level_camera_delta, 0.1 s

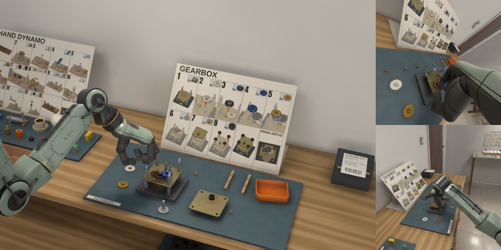R -104 986 1342, 7 99 -16, 97 -3 23, 6, tips 22 39 128, 24 74 131, 8 53 89, -13 48 79. Camera 1944, 2 53 85, 100 -4 0

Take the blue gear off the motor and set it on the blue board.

R539486495500516500499t500500500m500500499r500500500
